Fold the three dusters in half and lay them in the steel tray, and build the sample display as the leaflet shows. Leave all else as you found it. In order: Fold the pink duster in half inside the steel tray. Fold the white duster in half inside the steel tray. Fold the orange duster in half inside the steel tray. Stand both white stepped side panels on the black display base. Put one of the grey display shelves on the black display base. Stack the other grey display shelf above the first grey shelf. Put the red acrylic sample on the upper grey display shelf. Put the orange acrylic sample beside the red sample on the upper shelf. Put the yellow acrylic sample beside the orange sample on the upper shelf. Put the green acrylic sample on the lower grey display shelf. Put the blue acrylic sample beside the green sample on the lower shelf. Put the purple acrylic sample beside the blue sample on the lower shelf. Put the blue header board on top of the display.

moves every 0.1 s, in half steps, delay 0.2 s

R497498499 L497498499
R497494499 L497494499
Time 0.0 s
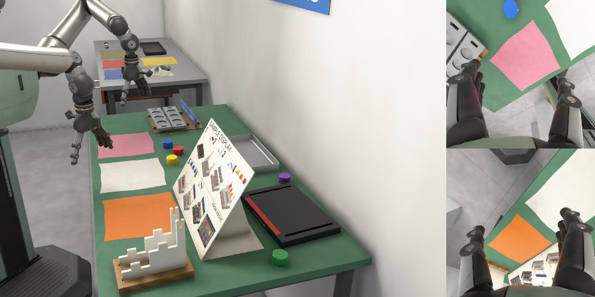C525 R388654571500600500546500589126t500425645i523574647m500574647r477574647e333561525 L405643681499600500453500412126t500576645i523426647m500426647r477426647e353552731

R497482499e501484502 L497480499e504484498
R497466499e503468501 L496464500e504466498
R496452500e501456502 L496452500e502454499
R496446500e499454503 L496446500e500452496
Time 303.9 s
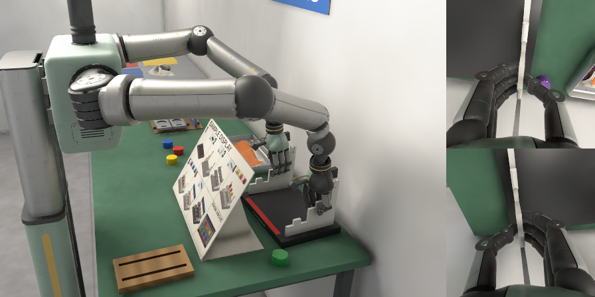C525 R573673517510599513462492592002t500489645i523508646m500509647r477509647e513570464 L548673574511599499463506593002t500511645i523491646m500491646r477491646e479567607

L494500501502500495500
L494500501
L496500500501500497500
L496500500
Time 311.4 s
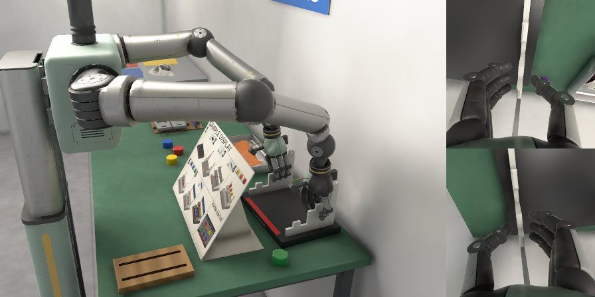C525 R573675517509599513462492592028t500476645i523523647m500522647r477522647e513572464 L547676574515599499463506593033t500526645i523475646m500475646r477475647e479569609

R491450500 L491450500t500513500i500488500m500488500r500488500e495464498
R488442499 L491442500t500513500i500488500m500488500r500488500e494466501
R488434499 L487436501t500510500i500491500m500491500r500491500e492466506
R487430495 L485432505m500494500e489462509
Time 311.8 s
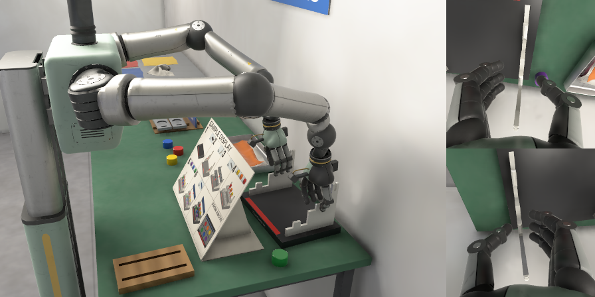C525 R572666516510599513462492592028t500476645i523523647m500522647r477522647e512567461 L547667573515599500463506593059t500539645i523462646m500462646r477462647e478562610

R482430490 L482436513501502502500
R476434482498498501500 L475444531501506502500
R471442471497496499500 L470456549502512504500
R467450462497496499500 L464472571503516503500
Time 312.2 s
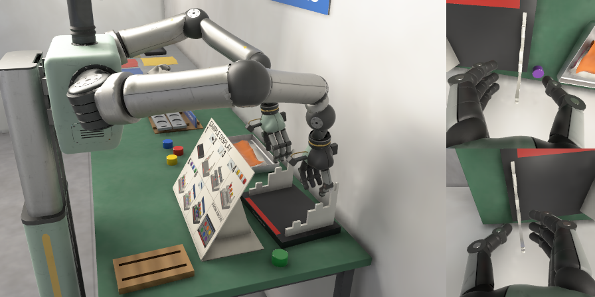C525 R570652515510599513462492592028t500476645i523523647m500522647r477522647e510559457 L544653574515599500464506593077t500548645i523453646m500453647r477453647e475553614

R464456455497496499500 L459482585503518503500
R461460449496496500500e475474454 L457488592502520505500e463478559
R461460448495496498500 L456488595502522505500
R461460448495494498500 L456488595504522505500
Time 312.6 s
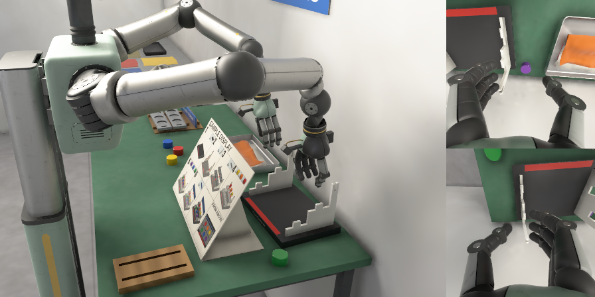C525 R563641507510599512459493591028t500476645i523523647m500522647r477522647e505553447 L537646588514599500474503597078t500549645i523453646m500453647r477453647e468547626

R460462450 L457490592504520505500e461504560
R461460448497496499500 L457490594504520505500e458510561
R463462449496494500500 L455492593504522505500e457514559
R467466456496494500500 L454492591504522505500e454510554
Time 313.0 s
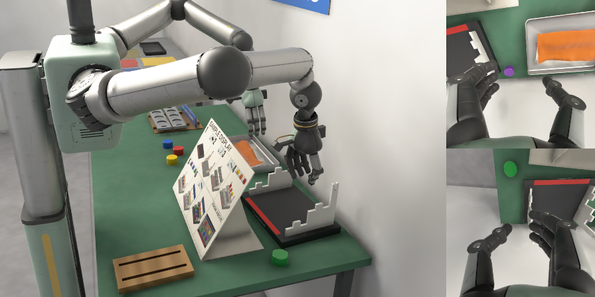C525 R555633495512599509456497590028t500476645i523523647m500522647r477522647e498549435 L528644608510599501490500600078t500549645i523453646m500453647r477453647e458543639

R470470463497496499500e473484475 L450494593502522505500e451508551
R476478471497496499500e477482484 L449500589502522504500e451518551
R479482479e484486490 L444504589502524504500
R483488486498496501500e490492493 L443508588502524504500
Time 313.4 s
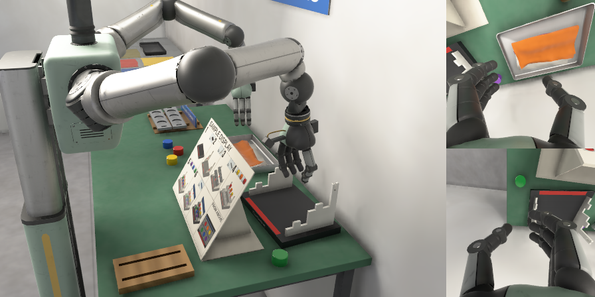C525 R549626486512599508453499588028t500476645i523523647m500522647r477522647e490546426 L519643626508600501505498600078t500549645i523453646m500453647r477453647e447545652

R487490491 L444508585501524502500
R489492490500496500500 L442508584501524502500
R489492490500496500500 L442508584502524504500e445520534
R487492491500496500500 L440508585502526504500e447528533
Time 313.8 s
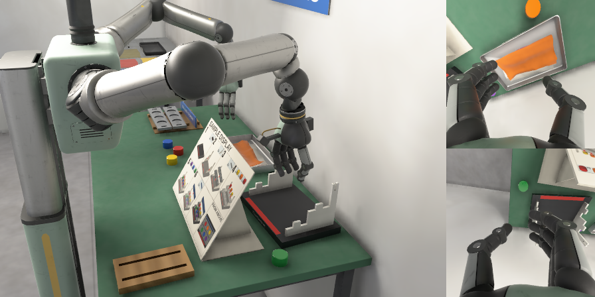C525 R545623482512599507450500587028t500476645i523523647m500522647r477522647e487545423 L506644647506600500525498597078t500549645i523453646m500453647r477453647e433548663

R487492491500496500500 L441508582502526504500
R489492490500496500500 L442508584502524504500
R489494490500496500500 L443508583501524502500
R489494490 L442508584501524502500
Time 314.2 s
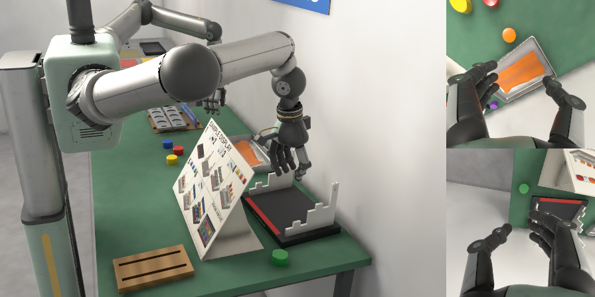C525 R543622479512599507448500585028t500476645i523523647m500522647r477522647e485545420 L493646665503600500543499590078t500549645i523453646m500453647r477453647e420553670

R487492491500496500500 L443508581502524504500
R487492491 L439510583502526504500
R490494492500498500500 L438510577503524501500
R492496493500498500500 L432512573503522501500
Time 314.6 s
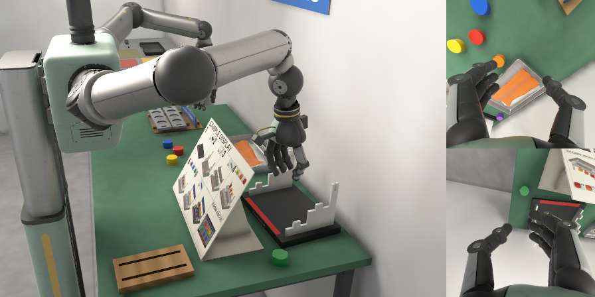C525 R541620477512599508445500584028t500476645i523523647m500522647r477522647e483546418 L481649684501600499559500581078t500549645i523453646m500453647r477453647e409557674

R493496494500498500500 L428514568501522502500e458534510
L423518566501522502500e456538509
L418522562501520502500e451540507
R499498498 L420520556502518499500e452540505
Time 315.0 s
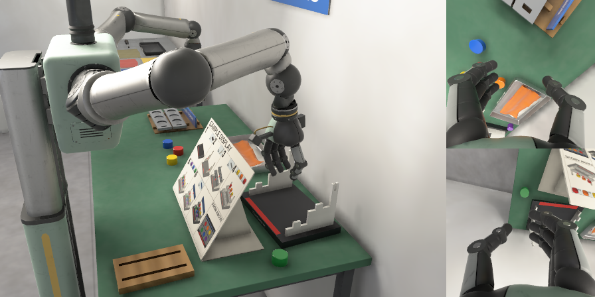C525 R539619476512599508444500583028t500476645i523523647m500522647r477522647e482546417 L467651700501600499572500569078t500549645i523453646m500453647r477453647e399562676

L418520557502518499500
L417520558503520501500
L418518557501520502500
L418520557501520502500
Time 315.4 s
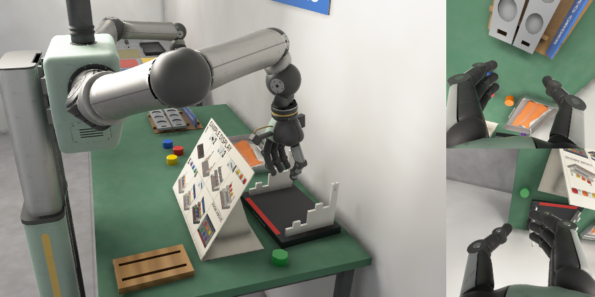C525 R539619476512599508444500583028t500476645i523523647m500522647r477522647e482546417 L449656713501600499581500558078t500549645i523453646m500453647r477453647e387571677

L420520556502520499500
L419520554502518499500
L416522556501518502500
L424522550501516502500
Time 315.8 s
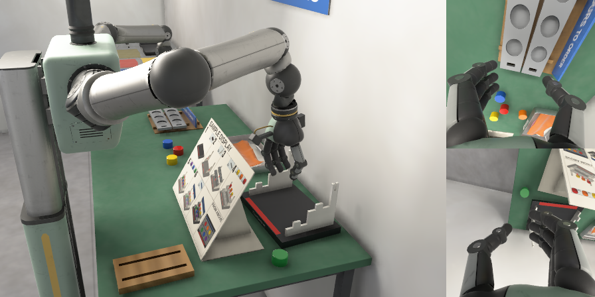C525 R539619476512599508444500583028t500476645i523523647m500522647r477522647e482546417 L434661724500600499588500547078t500549645i523453646m500453647r477453647e381576677

L430524543503514501500
L442524531503510501500
L450522521502506499500
L469516510502504499500
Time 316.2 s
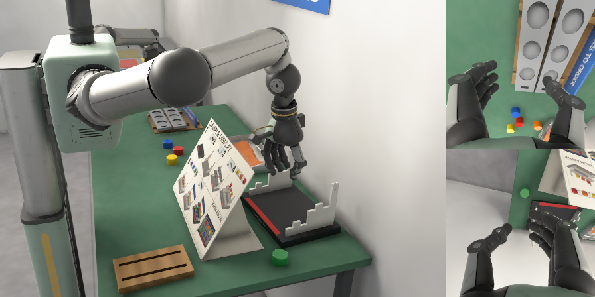C525 R539619476512599508444500583028t500476645i523523647m500522647r477522647e482546417 L416667737500600499594500534078t500549645i523453646m500453647r477453647e380578676

L481512502
L493504499
hold
hold
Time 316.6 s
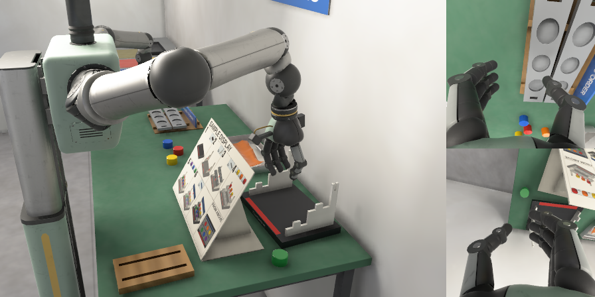C525 R539619476512599508444500583028t500476645i523523647m500522647r477522647e482546417 L408671741501600500595500530078t500549645i523453646m500453647r477453647e379579676

hold
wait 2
R498500495 L499496494
R499500494
hold
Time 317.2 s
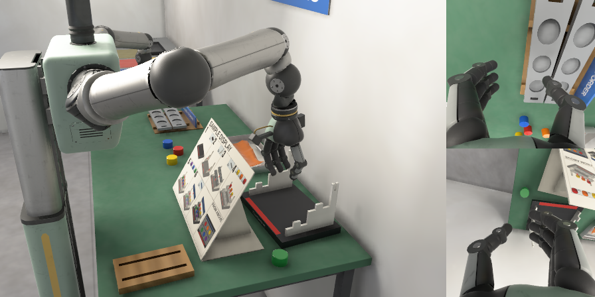C525 R539619476512599508444500583028t500476645i523523647m500522647r477522647e482546417 L408671741500600500595500531078t500549645i523453646m500453647r477453647e379579676

R498500496
L498498496
hold
L494496496500498500500 B500500499
L489496496 B500501497
L482498495500498500500 B500501494
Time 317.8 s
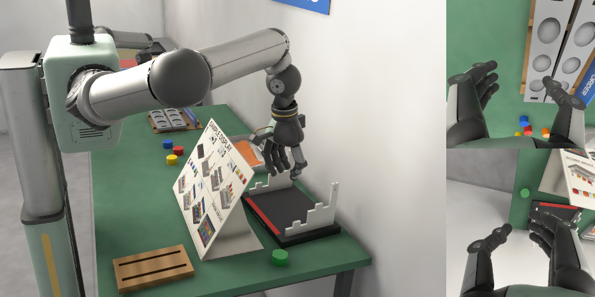C525 R540619476512599508444500583028t500476645i523523647m500522647r477522647e482546417 L408671740500600500595500531078t500549645i523453646m500453647r477453647e378579676

L476498496500496500500 B500502492
L470496496500496500500 B500502490
L462496493500494500500 B499503487
L455498494500494500500 B499503484
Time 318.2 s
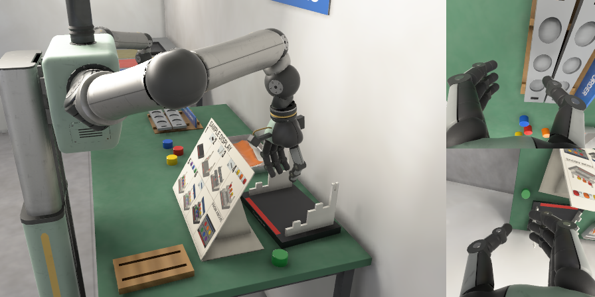C525 R539620474512599508445500584028t500476645i523523647m500522647r477522647e480546416 L408671740500600500595500531078t500549645i523453646m500453647r477453647e378580676

L450498492500494500500 B499504482
L446498492500492500500 B500504481
L444498493500492500500 B500505481
L439498493500492500500e460506490 B499505478
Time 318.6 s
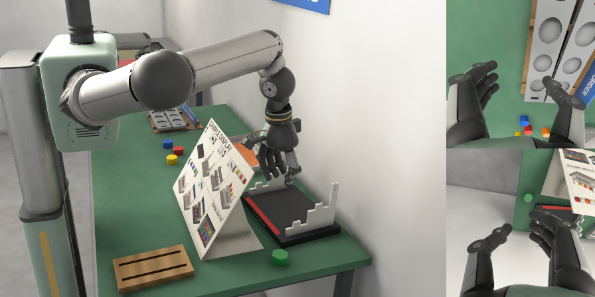C525 R535619469512599507449500586028t500476645i523523647m500522647r477522647e474546413 L408671740500600500595500531078t500549645i523453646m500453647r477453647e377583677

L439498491500492500500e457500489 B499505477
L434498491500490500500e457498489 B499505477
L432498491500490500500e456496485 B499505477
L438498493501490502500 B499505477
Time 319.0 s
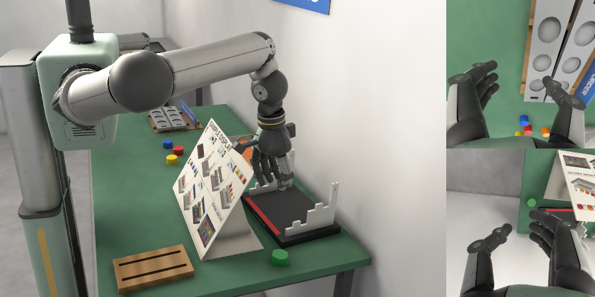C525 R530619462513599506454500589028t500476645i523523647m500522647r477522647e465546410 L408671740501600500595500531078t500549645i523453646m500453647r477453647e376585677

L437496492501490502500 B500505477
L439498493500492500500 B500505478
L438498493500492500500 B499505478
L442498494500492500500 B499504479
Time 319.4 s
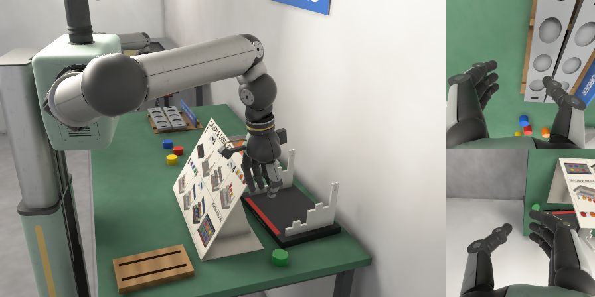C525 R524619454513599505461500592028t500476645i523523647m500522647r477522647e456547408 L408671740500600500595500531078t500549645i523453646m500453647r477453647e376585677

L447498494500492500500 B499504481
L451498494500494500500 B499504483
L457498493500494500500 B499503484
L463498495500494500500 B500503486
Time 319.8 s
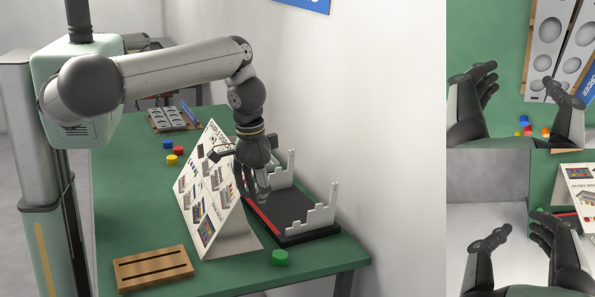C525 R518619448513599505467500594028t500476645i523523647m500522647r477522647e447547406 L408671740500600500595500531078t500549645i523453646m500453647r477453647e376585677

L470496496 B500503489
L476498496500496500500 B500502492
L481500498 B500501494
L488498497 B500501496
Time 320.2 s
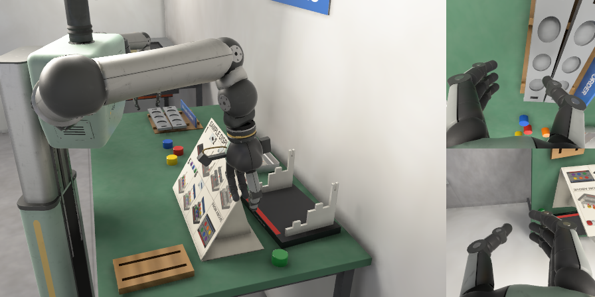C525 R514619444514599504471500596028t500476645i523523647m500522647r477522647e442547405 L409671740500600500595500530078t500549645i523453646m500453647r477453647e377585677

hold
hold
hold
L497506499
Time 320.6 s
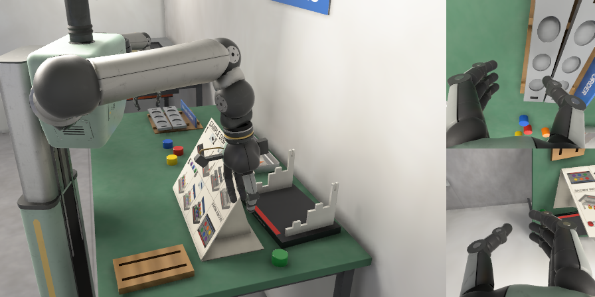C525 R513620443514599504472500596028t500476645i523523647m500522647r477522647e440547405 L409671740500600500595500531078t500549645i523453646m500453647r477453647e377585677

L494516501e503498501
L493528503e509494505
L494536505e512494503
L494538505502498499500e511492504
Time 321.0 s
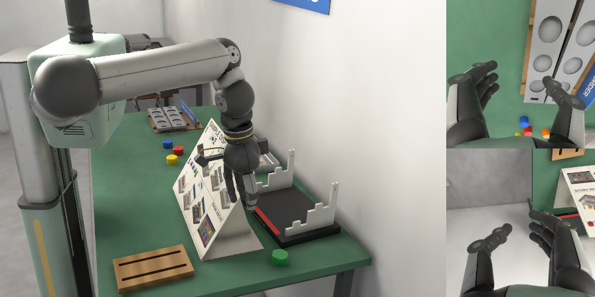C525 R513620443514599504472500596028t500476645i523523647m500522647r477522647e440547405 L408673740500600500595500531078t500549645i523453646m500453647r477453647e377585677

L493534503e508496503
L494526501e508496503
L496522500e508502503
L497518499e507502501
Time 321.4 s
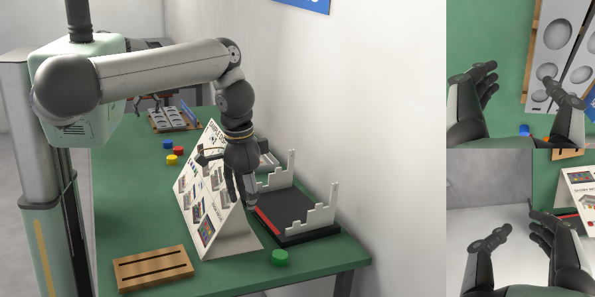C525 R513620443514599504472500596028t500476645i523523647m500522647r477522647e440547405 L407682741500600500595500532078t500549645i523453646m500453647r477453647e380584678

L497516497e503506501
L494510496
L491506495
L487500495
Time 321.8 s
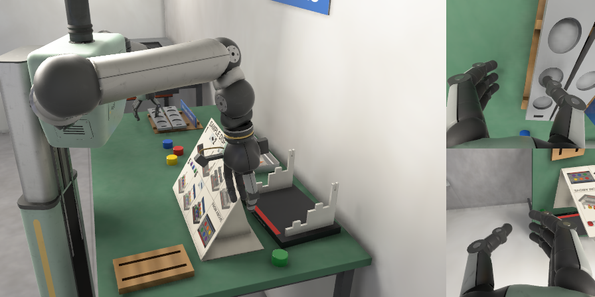C525 R513619443514599504472500596028t500476645i523523647m500522647r477522647e440546405 L407686741500600500595500532078t500549645i523453646m500453647r477453647e381584679

L485498496
L484498494
L486498493
L484498494
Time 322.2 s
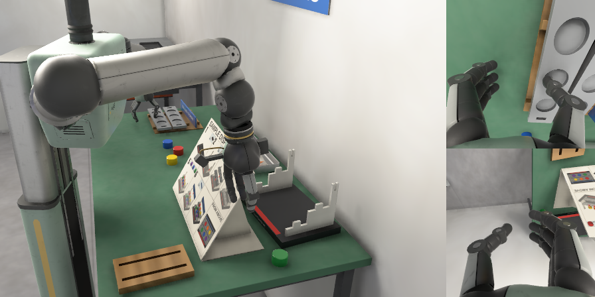C525 R513619443514599504472500596028t500476645i523523647m500522647r477522647e440547405 L405687741500600500595500532079t500549645i523453646m500453647r477453647e380584678

L484498494
L486498493
L489498496
L492498497
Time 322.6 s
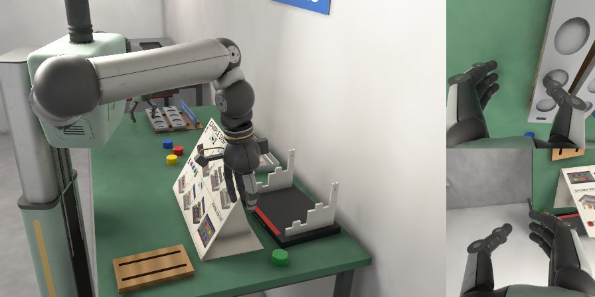C525 R513619443514599504472500596028t500476645i523523647m500522647r477522647e440547405 L402687740500600500595500532079t500550645i523453646m500453647r477453647e377584677

hold
hold
hold
L499494498
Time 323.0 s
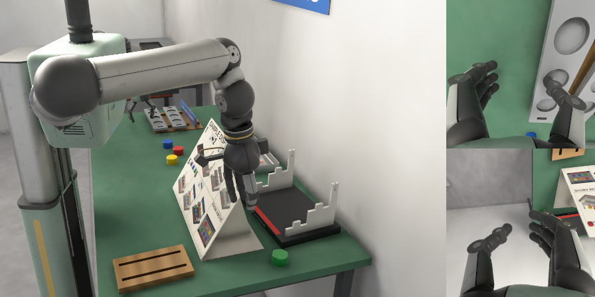C525 R513619443514599504472500596028t500476645i523523647m500522647r477522647e440547405 L400687739500600500595500532079t500550645i523453646m500453647r477453647e376584677

L499490498
L500486500
L502482499
L509484500
L515488504
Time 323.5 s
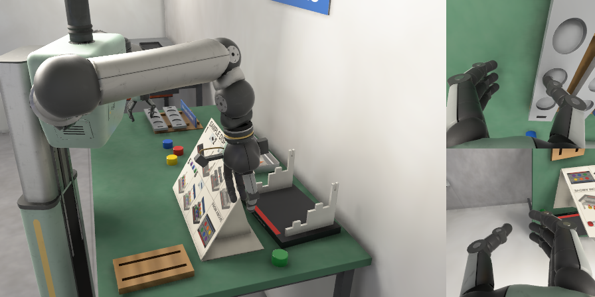C525 R513619443514599504472500596028t500476645i523523647m500522647r477522647e440547405 L401686740500600500595500532079t500550645i523453646m500453647r477453647e376583677

L527492507
L535494510
L540496510
L538498511e536508512
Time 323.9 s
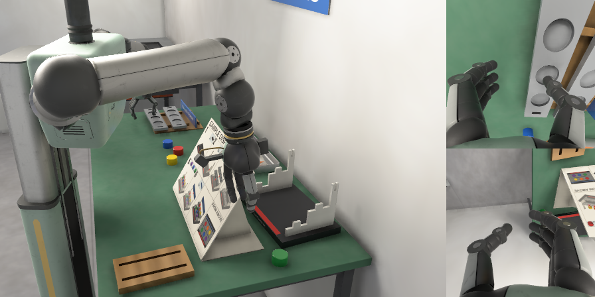C525 R513619443514599504472500596028t500476645i523523647m500522647r477522647e440547405 L404683741500600500595500532079t500549645i523453646m500453647r477453647e379582678

L535500510e535510510
L528500509
L518502505
L510504502
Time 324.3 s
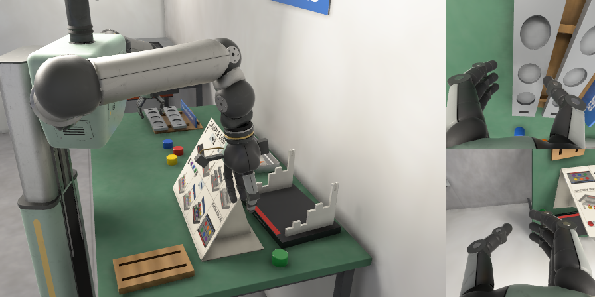C525 R513620443514599504472500596028t500476645i523523647m500522647r477522647e440547405 L413683743500600500595500532079t500549645i523453646m500453647r477453647e386583681

hold
hold
hold
hold
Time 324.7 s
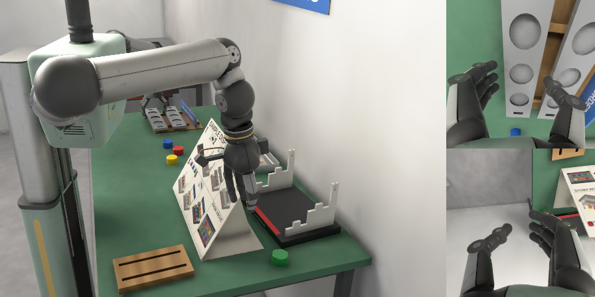C525 R513619443514599504472500596028t500476645i523523647m500522647r477522647e440547405 L416684744500600500595500532079t500549645i523453646m500453647r477453647e390584681

L499498498
L501498497
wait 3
L497502499
L497504499
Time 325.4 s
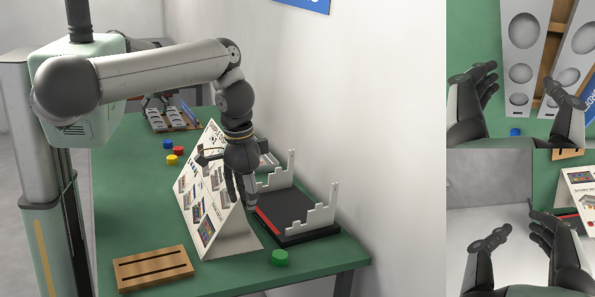C525 R513619443514599504472500596028t500476645i523523647m500522647r477522647e440547405 L416684744500600500595500532079t500549645i523453646m500453647r477453647e390584681

L500508500
L500512500
L497512499
L497512499500498500500
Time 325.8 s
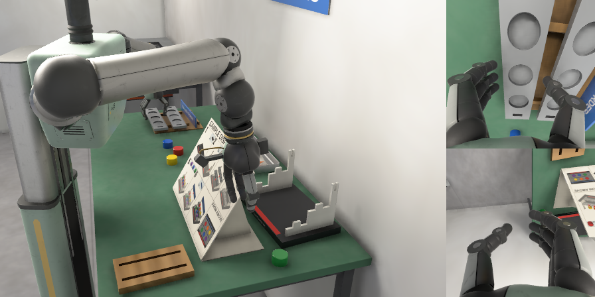C525 R513619443514599504472500596028t500476645i523523647m500522647r477522647e440547405 L416686744500600500595500532079t500549645i523453646m500453647r477453647e391584682

L497508499
L497506499
hold
hold
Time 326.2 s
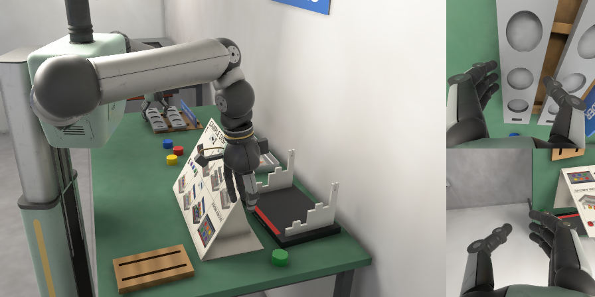C525 R513619443514599504472500596028t500476645i523523647m500522647r477522647e440547405 L416689745500600500595500532079t500549645i523453646m500453647r477453647e392585682

hold
Lt500495500i500504500m500504500r500503500
Lt500494500i500506500m500505500r500505500
Lm500505500
Li500505500m500505500r500505500
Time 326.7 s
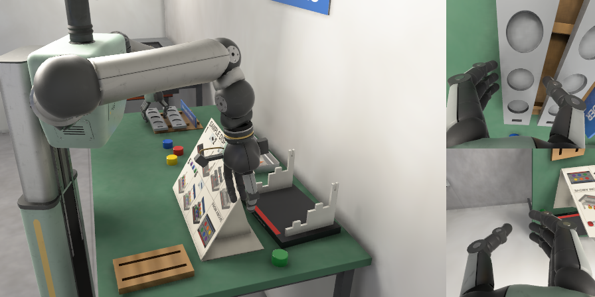C525 R513619443514599504472500596028t500476645i523523647m500522647r477522647e440547405 L416689745500600500595500532076t500548645i523454646m500454647r477454647e392585682

Lt500497500i500505500m500505500r500505500
Lt500496500i500505500m500505500r500505500
Lt500496500i500500501m500505500r500505500
Lt500499500i500501500m500501500r500501500
Lt500490499i500505500m500504500r500504500
Lt500481497i500510499m500509499r500509499
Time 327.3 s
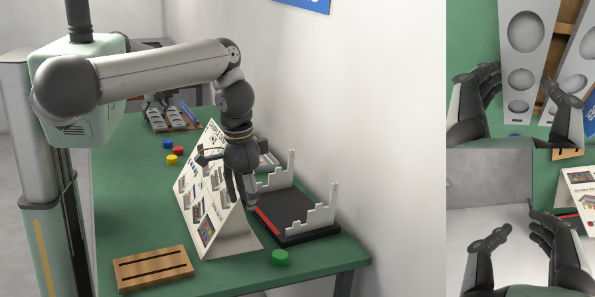C525 R513619443514599504472500596028t500476645i523523647m500522647r477522647e440547405 L416689745500600500595500532064t500543645i523461647m500461647r477461647e392585682

Lt500474495i500513498m500513498r500513498
hold
Lt500474495i500515498m500515498r500515498
hold
Lr500514498
Li500514498m500514498
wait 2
L499494498
L499490498
L498486496
L497484497
L497482497
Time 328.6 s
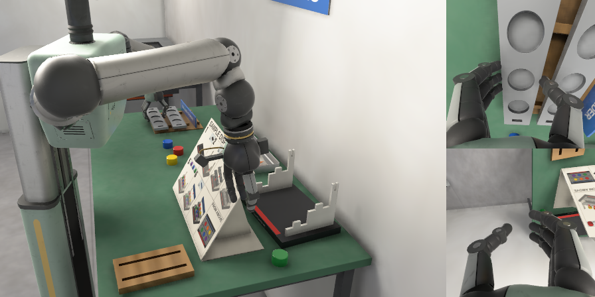C525 R513619443514599504472500596028t500476645i523523647m500522647r477522647e440547405 L416688745500600500595500532062t500541645i523462647m500462646r477462647e392585682

L497478499
L497472499
L499468498
L498468496
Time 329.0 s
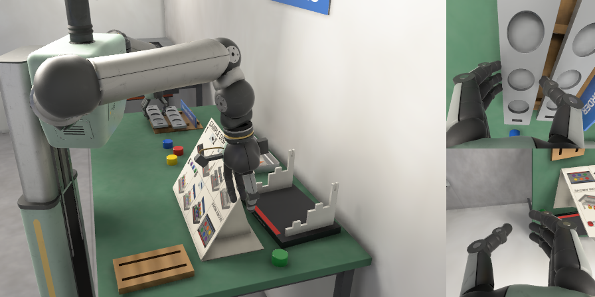C525 R513619443514599504472500596028t500476645i523523647m500522647r477522647e440547405 L416685745500600500595500532062t500541645i523462647m500462646r477462647e391584682

L498472496
L497476499
L499484498
hold
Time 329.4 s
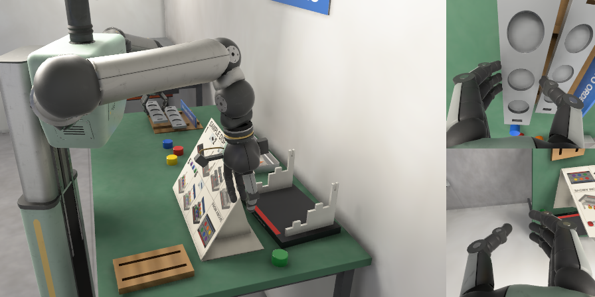C525 R513619443514599504472500596028t500476645i523523647m500522647r477522647e440547405 L416679745500600500595500532062t500541645i523462647m500462646r477462647e389581681

hold
L502496490
L509496481
L515494467e478486495
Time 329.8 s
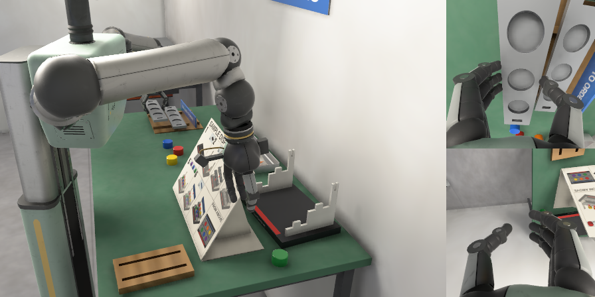C525 R513619443514599504472500596028t500476645i523523647m500522647r477522647e440547405 L416678744500600500595500532062t500541645i523462647m500462646r477462647e389581681

L522494452e473478493
L527494439e469480490
L534494434e473480493
L536496431
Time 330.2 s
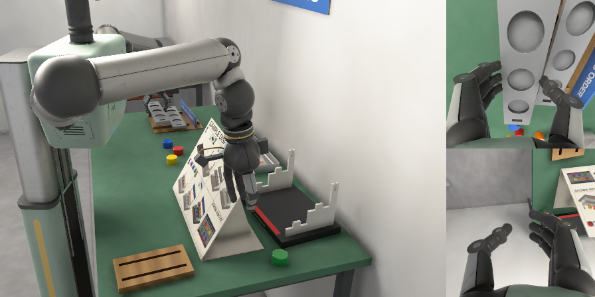C525 R513619443514599504472500596028t500476645i523523647m500522647r477522647e440547405 L421678736500600500595500532062t500541645i523462647m500462646r477462647e384578680

L540496429
L545496429
L549494429e500490500
L555494429e513486505
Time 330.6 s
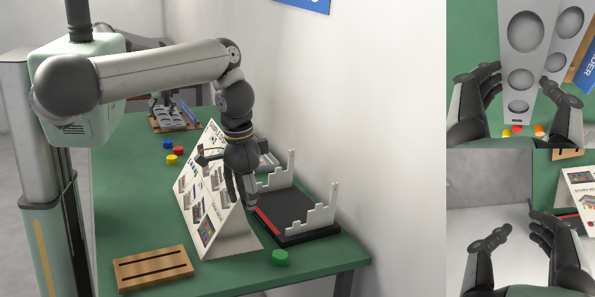C525 R513620443514599504472500596028t500476645i523523647m500522647r477522647e440546405 L428678724500600500595500532062t500541645i523462647m500462646r477462647e379576678

L559496427e517496508
L562496430499498498500e526506508
L562498430e531510510
L561494431e534510511
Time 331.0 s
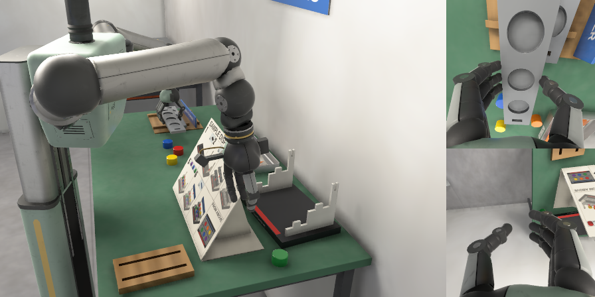C525 R513620443514599504472500596028t500476645i523523647m500522647r477522647e440546405 L442677707500600500595500533062t500541645i523462647m500462646r477462647e381574679

L562494430
L562496430
L562494430
L564490429500498500500
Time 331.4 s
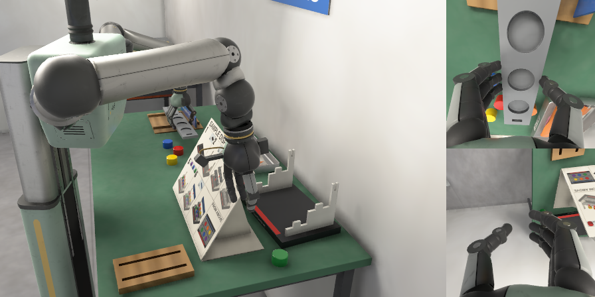C525 R513619443514599504472500596028t500476645i523523647m500522647r477522647e440547405 L456677692500600500594500533062t500541645i523462647m500462646r477462647e388576681

L564486429
L564480433
L567474434
L569470433
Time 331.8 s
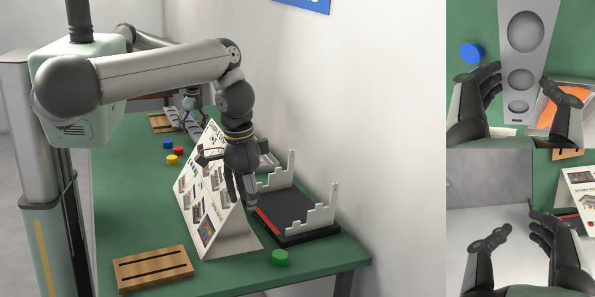C525 R513620443514599504472500596028t500476645i523523647m500522647r477522647e440547405 L470675677500600500594500534062t500541645i523462647m500462646r477462647e400577684

L568468432499498498500
L570466431
L569466433
Re503500501 L570466433498500501500e593496482
